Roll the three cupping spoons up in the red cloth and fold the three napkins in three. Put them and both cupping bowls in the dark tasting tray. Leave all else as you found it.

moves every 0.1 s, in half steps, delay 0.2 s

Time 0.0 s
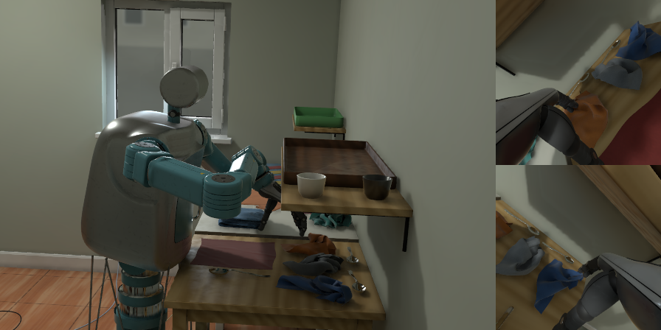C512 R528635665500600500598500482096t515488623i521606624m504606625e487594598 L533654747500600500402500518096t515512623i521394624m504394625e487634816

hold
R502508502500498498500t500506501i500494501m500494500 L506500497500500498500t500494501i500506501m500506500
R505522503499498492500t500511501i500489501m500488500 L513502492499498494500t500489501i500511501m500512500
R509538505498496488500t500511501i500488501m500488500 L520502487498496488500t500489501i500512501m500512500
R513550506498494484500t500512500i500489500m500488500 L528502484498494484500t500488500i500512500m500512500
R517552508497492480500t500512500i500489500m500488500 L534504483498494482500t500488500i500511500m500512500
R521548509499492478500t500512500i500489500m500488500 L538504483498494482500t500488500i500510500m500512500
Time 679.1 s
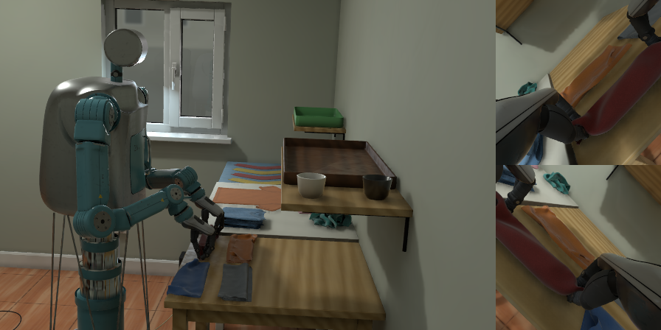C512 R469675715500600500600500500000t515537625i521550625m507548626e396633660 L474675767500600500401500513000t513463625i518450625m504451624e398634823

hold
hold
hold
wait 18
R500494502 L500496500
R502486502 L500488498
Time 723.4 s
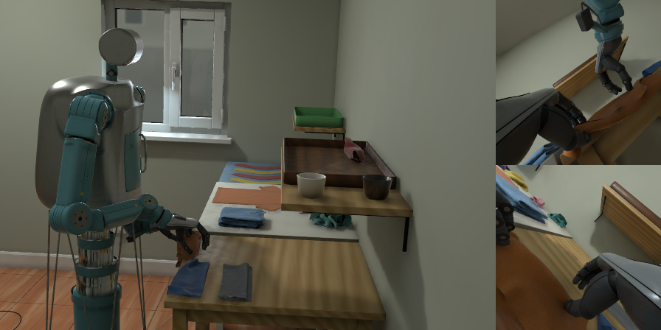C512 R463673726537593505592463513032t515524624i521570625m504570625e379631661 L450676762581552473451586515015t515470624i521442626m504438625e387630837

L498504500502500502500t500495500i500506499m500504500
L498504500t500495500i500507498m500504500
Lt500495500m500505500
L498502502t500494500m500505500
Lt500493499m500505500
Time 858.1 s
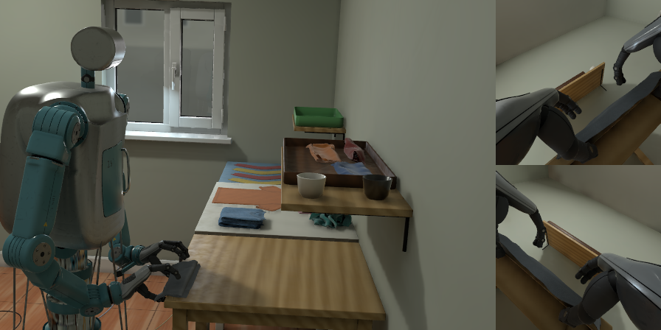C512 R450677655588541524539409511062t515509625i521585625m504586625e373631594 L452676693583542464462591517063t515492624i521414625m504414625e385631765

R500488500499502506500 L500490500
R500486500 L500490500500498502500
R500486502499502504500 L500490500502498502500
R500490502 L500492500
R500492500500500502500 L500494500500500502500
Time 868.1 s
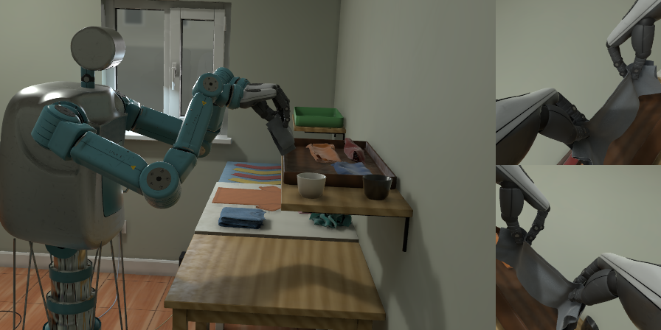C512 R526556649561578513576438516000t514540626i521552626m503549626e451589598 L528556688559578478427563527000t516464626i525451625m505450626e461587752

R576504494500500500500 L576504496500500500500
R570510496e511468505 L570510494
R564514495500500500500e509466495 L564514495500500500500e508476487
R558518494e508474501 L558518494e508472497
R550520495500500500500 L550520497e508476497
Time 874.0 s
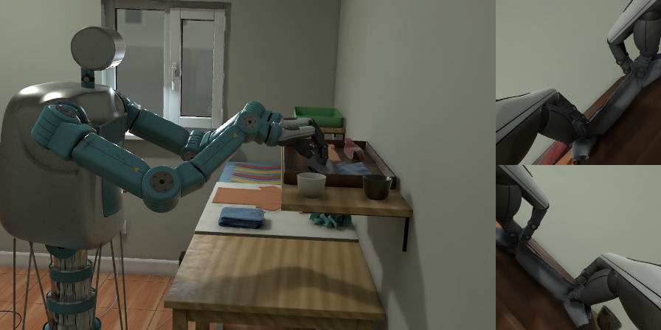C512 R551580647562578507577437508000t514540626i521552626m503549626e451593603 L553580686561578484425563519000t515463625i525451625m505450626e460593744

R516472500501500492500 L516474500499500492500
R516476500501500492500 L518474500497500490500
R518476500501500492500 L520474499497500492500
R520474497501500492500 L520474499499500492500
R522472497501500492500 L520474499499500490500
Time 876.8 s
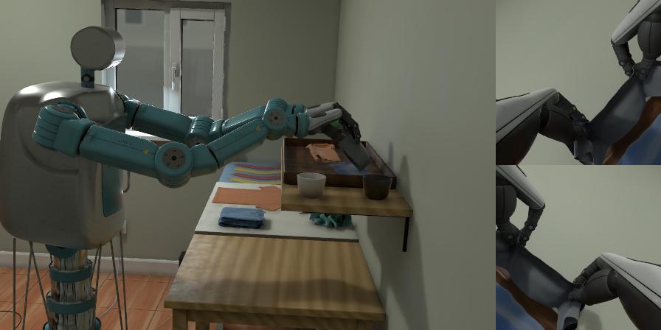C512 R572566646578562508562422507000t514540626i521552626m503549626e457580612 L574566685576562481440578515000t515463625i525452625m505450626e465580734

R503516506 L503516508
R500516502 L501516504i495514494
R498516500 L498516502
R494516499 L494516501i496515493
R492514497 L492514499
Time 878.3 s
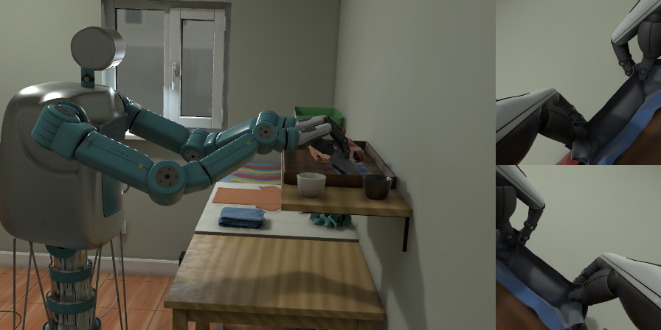C512 R565576646577563508563423507000t514540626i521552626m503549626e453590609 L567576685575563480439578515000t513463625i521450625m505450626e461591737

R488506498501500504500 L488508500
R490506499 L490506499500500502500e499502510
R492506499500500502500 L494506501500500502500
L496502501500500502500
R498502498
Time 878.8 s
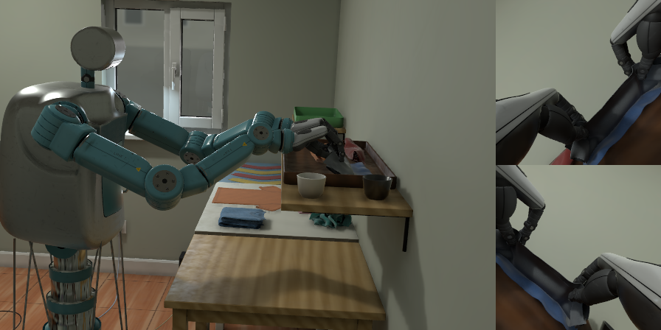C512 R562578646575565508565424507000t514540626i521552626m503549626e452593607 L564578685574565481437576516000t513463625i521450625m505450626e460593739

L498500500
hold
hold
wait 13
R496502501498500502500 L496504501500500502500
R490504501499500504500 L492506501501500504500
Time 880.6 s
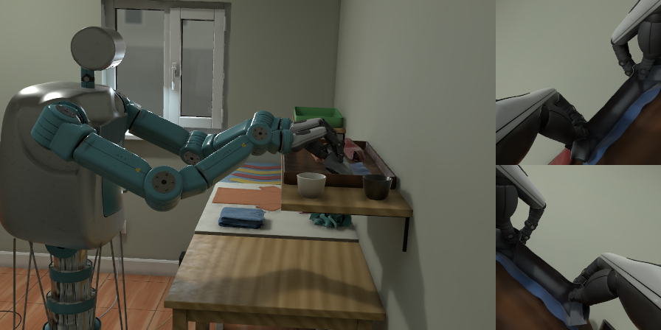C512 R561578646575566508565425507000t514540626i521552626m503549626e451593606 L564578685573566481436575516000t513463625i521450625m505450626e460593740

R486506500499500506500 L486508502503500506500
R484510500499500508500 L484508502503500508500
R484510500499500508500 L484510502501500508500
R484512500499500508500 L482510500501500508500
R484510500499500508500 L482510502503500508500
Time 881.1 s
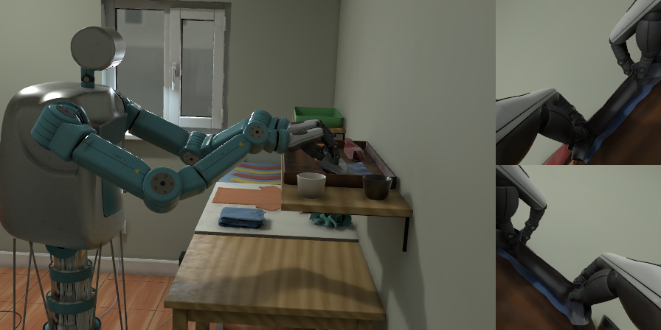C512 R558580646572569508569428508000t514540626i521552626m503549626e451594605 L561580685570569482433572517000t513463625i521450625m505450626e460593741

R484512500499500510500 L484510502503500510500
R484512502499500510500 L484512502501500510500
R484512502499500508500 L484512502501500508500
R482510502499500508500 L484510504503500508500
R482508500499500508500 L482508502503500508500
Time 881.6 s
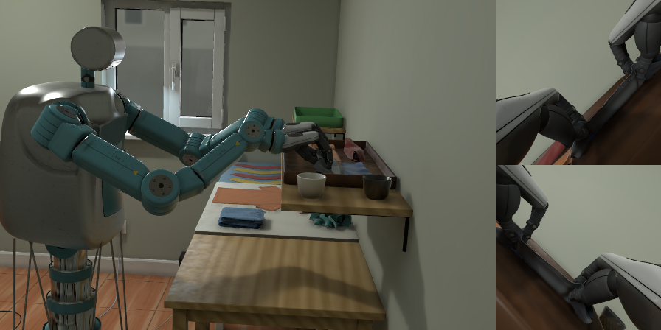C512 R554583647566575507574434508000t514540626i521552626m503549626e450595604 L556583685564575483428567518000t513463625i521450625m505450626e459595743

R482506500499500508500 L482506502503500508500
R482508500499500508500 L482508502501500508500
R484506502499500506500 L484506504501500508500
R486504502499500506500 L486504504501500506500
R488502500499500504500 L488502502503500504500
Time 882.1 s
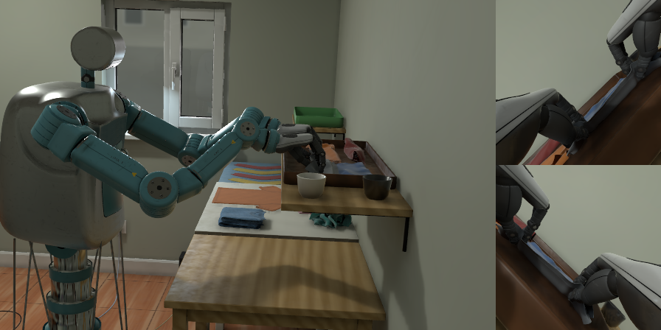C512 R549585647561579507579439508000t514540626i521552626m503549626e449596603 L551585686559579485423561519000t513463625i521450625m505450626e458596744

R492502499499500504500 L490502501503500504500
hold
R498500500
hold
hold
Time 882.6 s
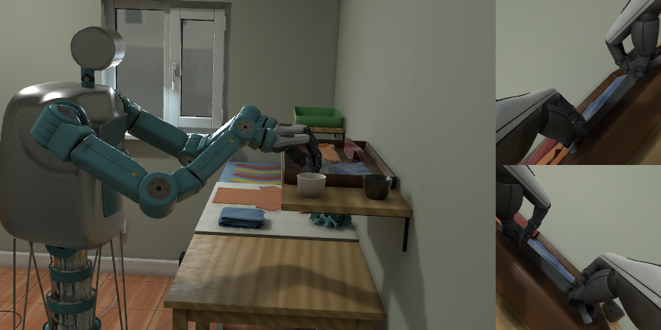C512 R546586648558581506581442509000t514540626i521552626m503549626e449596602 L549586686557581486421559520000t513463625i521450625m505450626e458596745

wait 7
R502500500t503523491i499487494m502492495 L502500502500500502500t504477491i498515493m500507496
R504498499500500502500t502512495i500495497m501500497 L504500499t503487495i500505497m499500498
R506498501501498504500t501496498i500507499m501511499 L506498499501502504500t501501498i499492500m499490499
R506498501499498504500t501488499i500511500m501513499 L506498499t501508499i498486500m500486499
R504498501499498504500t500486500i500512500m501513500 L504498499501502504500t501511500i498485500m500487500
R505498503t500491500i500507500m501507500 L504500497t500508501i499490500m500493501
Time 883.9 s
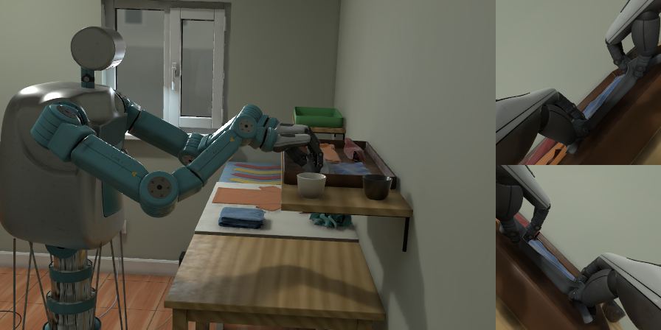C512 R547586648557582506581442509000t515541625i521554626m503552626e449596603 L549586686556582486421558520000t514462625i523450625m504448626e459595745

R504500501501498504500t500497500i500502500m500502500 L504498497501502504500i499497500m500498500
R504500501 L504498497
Li500501500m500501500
hold
Lt500499500
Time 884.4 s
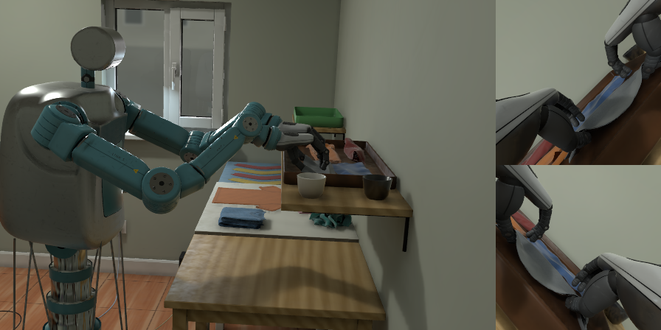C512 R548586648554584507583446510021t515529624i521565625m504565625e450594603 L550586686553584485419555522022t515472624i521435625m504435625e460593744

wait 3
R496500501499500504500 L496500501503500504500
R490500501499498508500 L490500499503502508500
R484500502500498512500 L484500500504502512500
R480500503498498514500 L482500502504502514500
R478498503498498516500e507480491 L478500501504502516500
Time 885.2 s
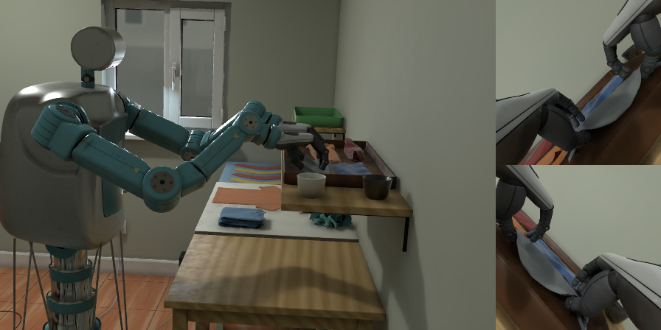C512 R547586648552585506585448511021t515529624i521565625m504565625e451593603 L549586686550585486418552523021t515471624i521435625m504435625e460592744

R478498503498498516500e508474487 L476498501504502516500
R480496501498500514500e508476487 L480494501504500514500
R484492500497500510500e507480491 L484492500503500510500
R488482502499500506500e505480495 L488484500501500508500
R492474501 L492474499e509472509
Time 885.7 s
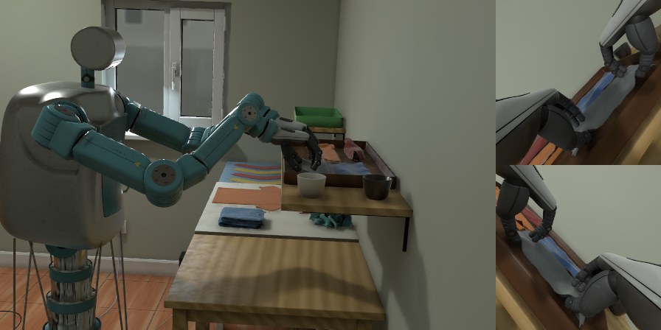C512 R541586649540592506591460513021t515529624i521565625m504565625e452588601 L544585686539591489412541526021t515471624i521435625m504435625e461590744

R494472501500500502500 L494472499e510468513
R496474501 L496476503e508474511
R496474501 L496476501e506478503
R496476501 L496474501
R498474500 L498474500
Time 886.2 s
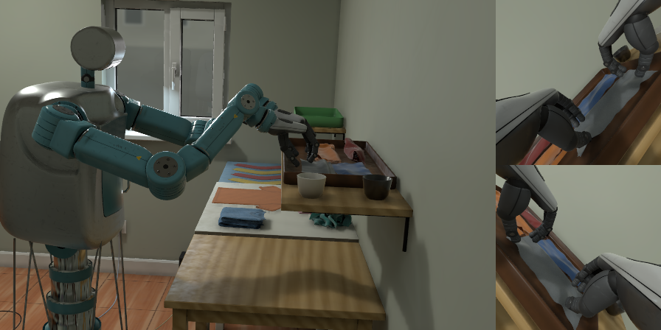C512 R539580649537593505592463513021t515529624i521565625m504565625e454583601 L541580686536593489411538526021t515471624i521435625m504435625e463584746

R500476500 L498474500
R498476500 L498476500
R498474500 L500476500
R498474500 L500476500
R500478500 L500478500
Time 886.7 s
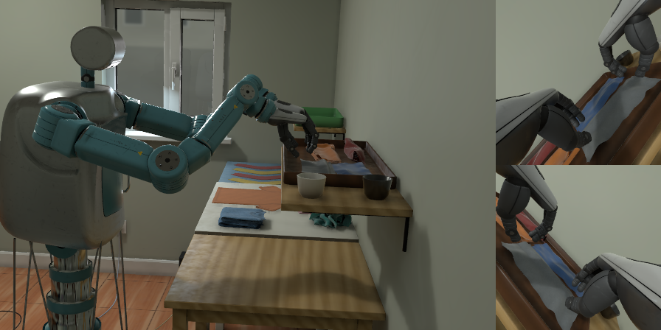C512 R538573649537593505592463513021t515529624i521565625m504565625e455580602 L541573687536593489411537526021t515471624i521435625m504435625e465580745

R500480500 L500480500
R500484500 L500482500
R500488500 L500486500
R500490500 L500490500
hold
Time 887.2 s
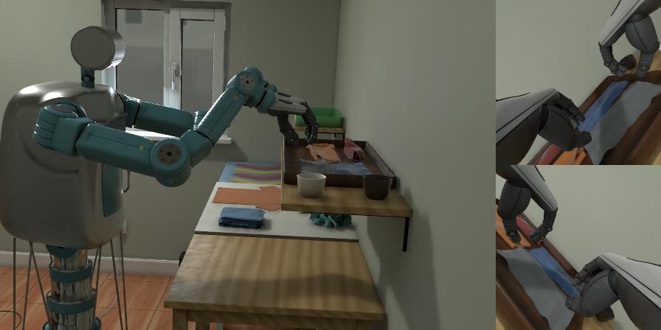C512 R538568649537593505592463513021t515529624i521565625m504565625e456576603 L541568687536593489411537526021t515471624i521435625m504435625e466576744

L500498500
hold
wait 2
B501503500
B504512500
B507525500
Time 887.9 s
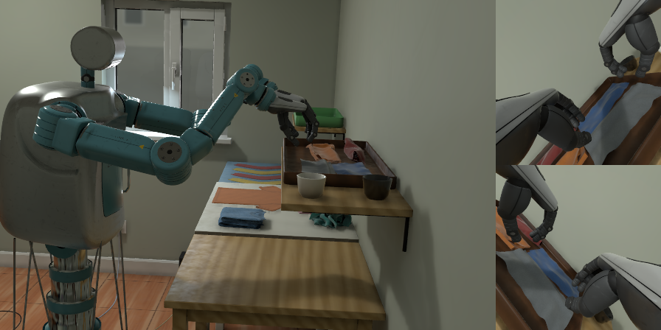C512 R538566649537593505592463513021t515529624i521565625m504565625e457575603 L541566687536593489411538526021t515471624i521435625m504435625e466575744

R503500506 B510538500
B513548500
B515555500
B516558500
B516558500
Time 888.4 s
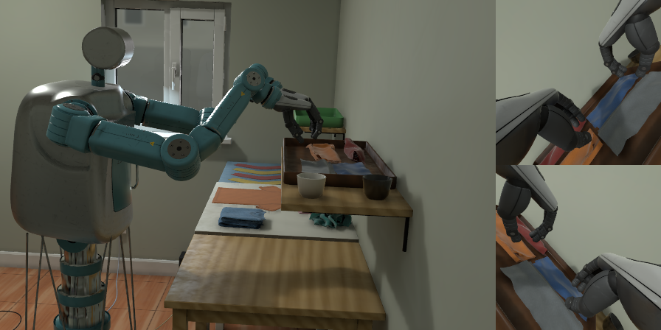C512 R543566664537593506592463513021t515529624i521565625m504565625e462575618 L546566702536593489411538526021t515471624i521435625m504435625e471575759

B515555500
B513549500
B511541500
B508530500
B505517500
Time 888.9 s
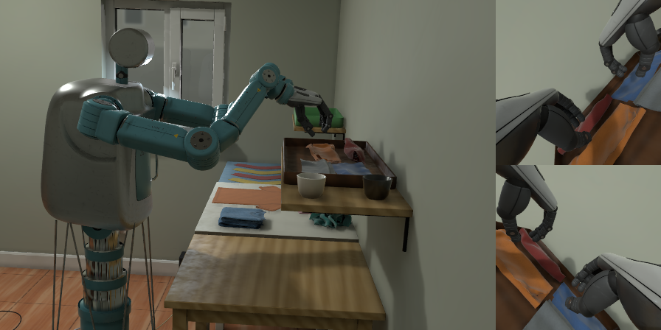C512 R554566695537593505592463513021t515529624i521565625m504565625e472575648 L556566733536593489411538526021t515471624i521435625m504435625e482575790

R499500496500500500500
hold
hold
hold
hold
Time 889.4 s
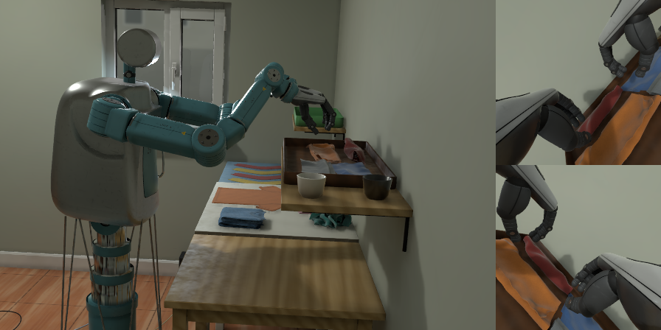C512 R557566703537593505592463513021t515529624i521565625m504565625e475575657 L559566740536593489411538526021t515471624i521435625m504435625e485575798

hold
hold
R497496490504504499500t500495500i500505500m500505500 L483500506
R495494478508508497500t500490500i500510500m500510500 L463500513
R493490467510512497500t500485500i500515500m500515500 L446500520
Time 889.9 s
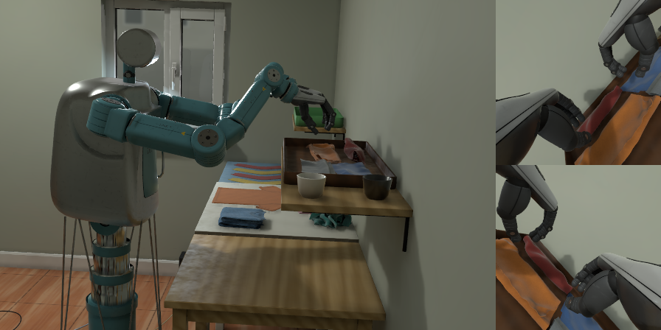C512 R557566703537593505592463513021t515529624i521565625m504565625e475575657 L559566740536593489411538526021t515471624i521435625m504435625e485575798

R490488459512516496500t500483500i500517500m500517500 L436500521
R487486453515520494500t500482500i500517500m500517500 L427500526
R487486447517522494500t500482500i500517500m500517500 L421502529
R484486444517522494500t500484500i500514500m500517500 L419502527
R484488442517522494500t500489499 L423502527
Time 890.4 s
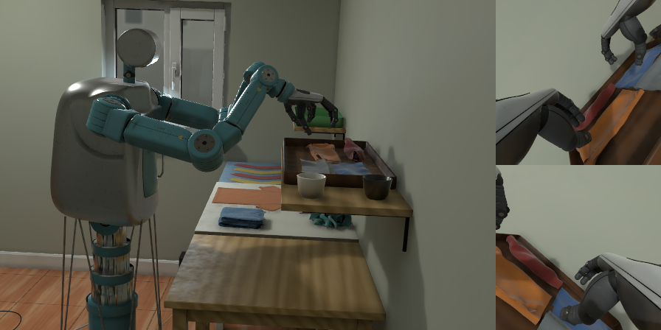C512 R555564694541591509591459498063t515508624i521586626m504586625e473578652 L545566746537592489411538526021t515471624i521435625m504435625e482581805

R484488442519524493500i500505500 L431502526
R482490444519524493500t500498500 L439502525
R482494442519524493500 L450502521e493500523
R482498442517522494500 L462504519502500502500e492492529
R482500442518522496500 L474508516e492490531
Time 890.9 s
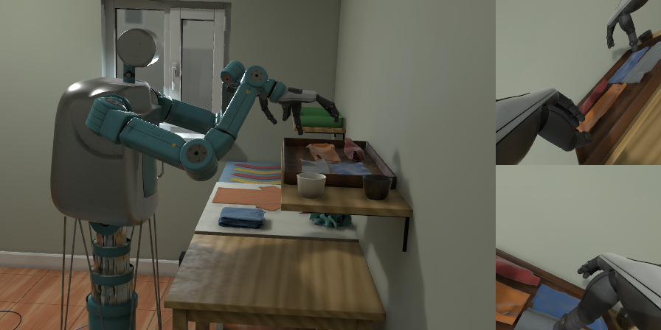C512 R551560680549586515585456472096t515492624i521602625m504603625e469583645 L526567753537592489411538526021t515471624i521435625m504435625e479585813

R480500442519524493500 L480514513501500504500e490496528
R478502444519524493500 L484526512e487508524
R478502444517524494500 L486534512501500504500e483520521
R478502444518522496500 L486546512503500504500
R476500443519522493500 L488552512501500504500
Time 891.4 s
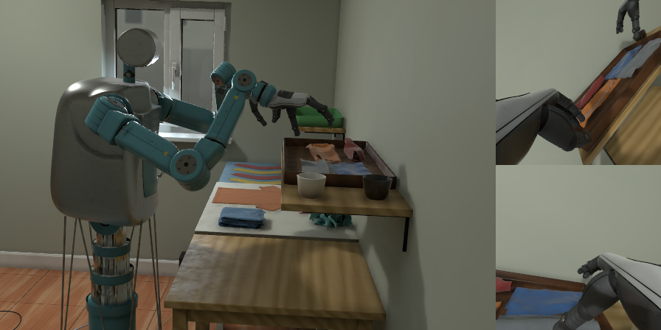C512 R546559665558579519574458448096t515491624i521602625m504603625e464589639 L519570757535593490411537526021t515471624i521435625m504435625e476585820

R476502443519524493500 L489560512501500504500
R476502445517524494500e481514480 L491564511
R474502445518524496500 L493568509503500504500
R474502443519524493500 L493570507
R474502443519524493500 L493570507501500504500
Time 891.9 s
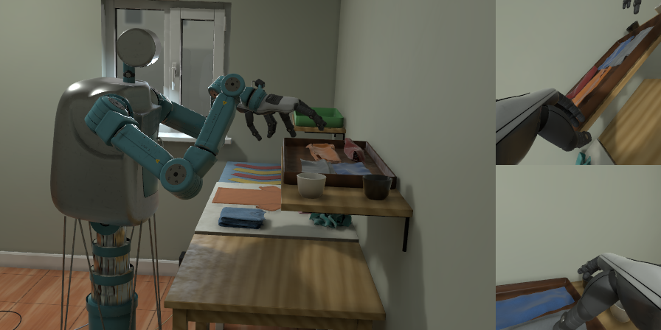C512 R540560650567572519559465427096t515491624i521602625m504603625e459594634 L516584760533594490410534526021t515471624i521435625m504435625e469594826

R474502441517524494500 L491570507
R473502439517524494500 L493568505
R473504439519522493500 L493566505e456534514
R471508437519522493500 L493568505500500502500e455532512
R469512434517524494500 L493572505
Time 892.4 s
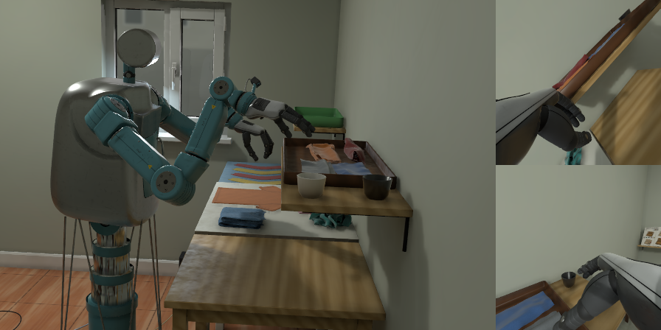C512 R534560636574566515541474413096t515491624i521602625m504603625e454598631 L514601762530595491409532526021t515471624i521435625m504435625e458603832

R469516434518524496500 L495574505
R471522435520522495500e474516487 L494574503
R476524441517522494500 L494570503
R478522446515520494500 L494564503
R484522454512516496500 L496558503
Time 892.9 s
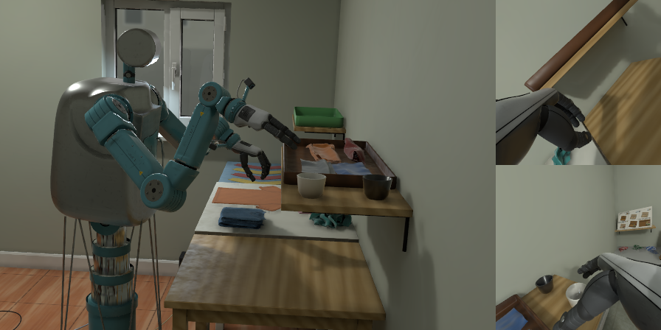C512 R525563617581558510519491402096t515491624i521602625m504603625e448602628 L512621763529595491409531527021t515471624i521435625m504435625e447611835

R491522461508512497500 L498552502
R495524466504506499500 L498544500
R496522472 L498536498
R495520478 L496528499
R498518484 L498522500
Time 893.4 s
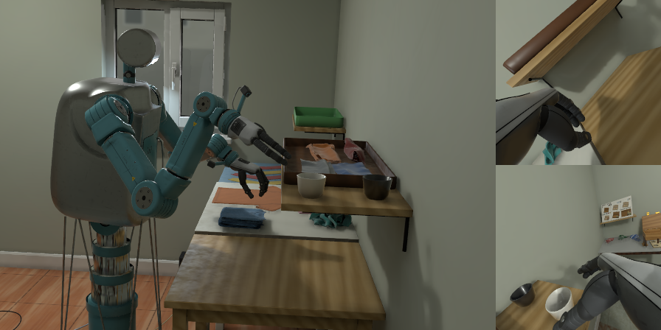C512 R522568606584554505507499400096t515491624i521602625m504603625e443606627 L511635764529595491409531526021t515471624i521435625m504435625e439615836

R499510492 L500514502
R500504498 L500504500
hold
hold
L500500500
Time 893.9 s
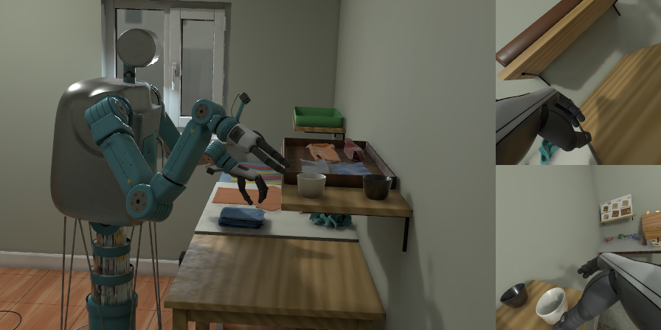C512 R521572601584555505507500400096t515491624i521602625m504603625e440608627 L511641763529595491409531526021t515471624i521435625m504435625e437616836

R504502501
R512508500
R520512501
R527516502
R529518504
R529518504
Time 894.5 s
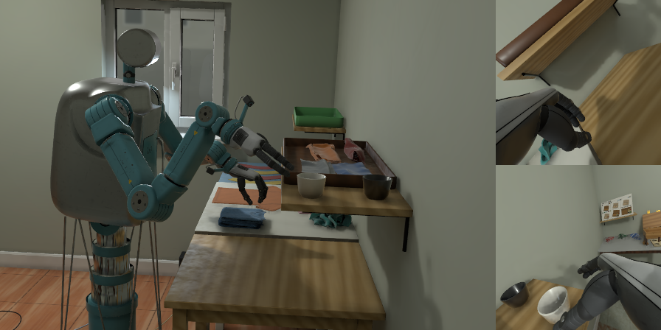C512 R524574602584555505506500400096t515491624i521602625m504603625e440609628 L511641763529595491409531526021t515471624i521435625m504435625e437616836

R529518502e505500505
R529518502e505500503
R529518502
R529518502
R529518502
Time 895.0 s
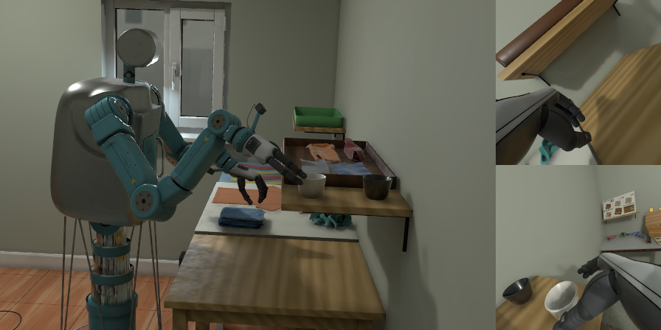C512 R532579602583555505507500400096t515491624i521602625m504603625e442609630 L511641763529595491409531526021t515471624i521435625m504435625e437616836

R527518502
R522514501
R516510502
R510506503
hold
